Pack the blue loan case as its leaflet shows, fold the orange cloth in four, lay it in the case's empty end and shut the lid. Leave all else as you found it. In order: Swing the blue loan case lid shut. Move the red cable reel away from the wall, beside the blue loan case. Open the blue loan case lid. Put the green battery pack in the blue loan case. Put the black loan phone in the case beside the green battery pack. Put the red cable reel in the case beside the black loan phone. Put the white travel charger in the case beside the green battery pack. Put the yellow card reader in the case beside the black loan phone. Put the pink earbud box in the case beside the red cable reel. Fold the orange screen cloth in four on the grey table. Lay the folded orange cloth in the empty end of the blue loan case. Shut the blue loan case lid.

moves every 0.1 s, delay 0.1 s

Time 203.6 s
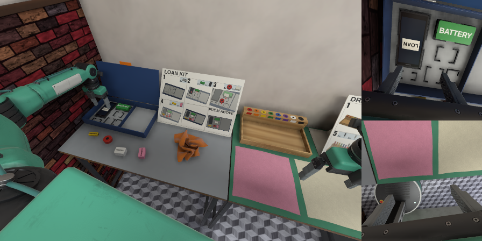C547 R605609294500600500598500481110e661559219 L392644409499600501596501471073e368572318 E524546

L520500448
L520501448
L519502449
L518505451
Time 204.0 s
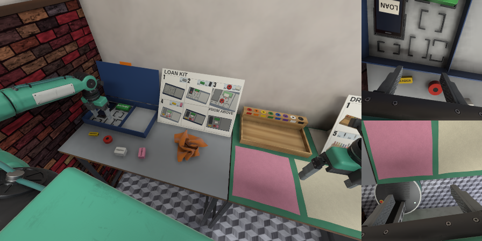C547 R605610294500600500598500481110e661559219 L399644391499600501596501471073e360565309 E524546

L517508457
L514509466
L509506477
L504503488
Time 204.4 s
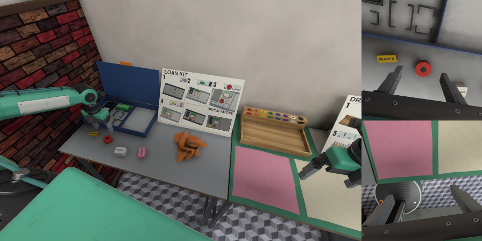C547 R605610294500600500598500481110e661559219 L406647373500600501596501471073e356558302 E524546

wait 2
L500499499
hold
L500499499
L499500499
hold
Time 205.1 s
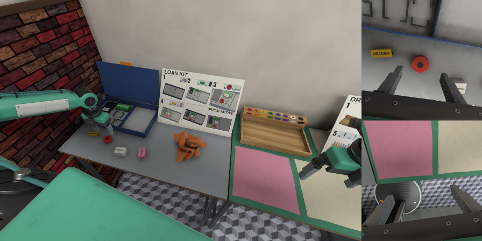C547 R605610294500600500598500481110e661559219 L407648370500600500596500471073e356557301 E524546

hold
hold
L499508499500500500489
L499517498
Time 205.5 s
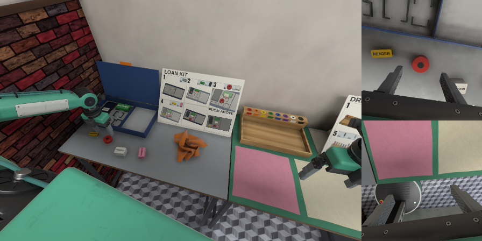C547 R605610294500600500598500481110e661559219 L406649370500600500596500471072e356557302 E524546

L499524498
L498524499
L499521499
L500515498
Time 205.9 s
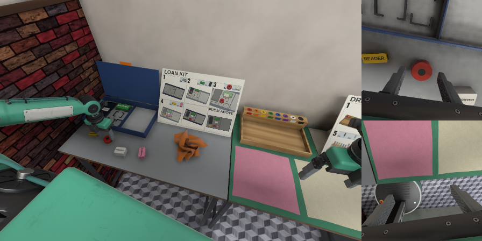C547 R605610294500600500598500481110e661559219 L406660370500600500596500471062e357561304 E524546

L500507499
hold
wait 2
L501498499500500500460
L500498499500500500460
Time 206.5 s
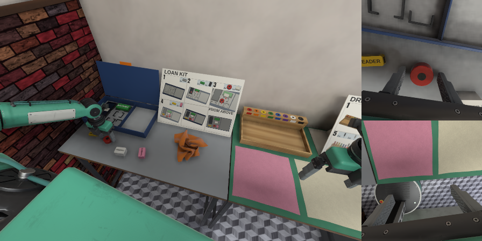C547 R605610294500600500598500481110e661559219 L406662370500600500596500471062e358562305 E524546

L500499499500500500460
L500499499501500500460
L501499499501500500490
L500499498500500500490
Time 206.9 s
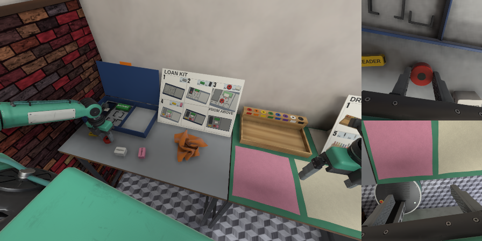C547 R605610294500600500598500481110e661559219 L406662370500600500596500471041e358562304 E524546

L500499499500500500490
L500499499
hold
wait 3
L500487499
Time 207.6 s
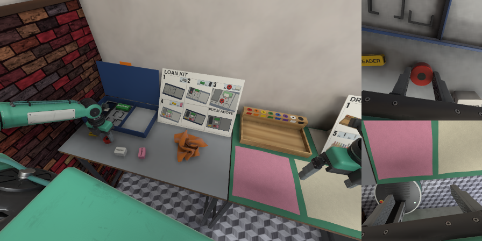C547 R605610294500600500598500481110e661559219 L406662370500600500596500471041e358562304 E524546

L500474499
L500460500
L500455503
L495464517
